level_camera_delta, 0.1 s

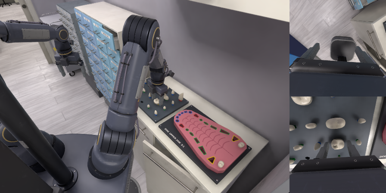R 44 639 685, 0 100 0, 59 0 -81, 54. L -406 500 761, 0 100 0, 99 0 -11, 110. Base. Camera 1454, -3 66 75, 100 4 0

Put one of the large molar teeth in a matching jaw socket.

R499500500500500500460 L500500500 B500500500
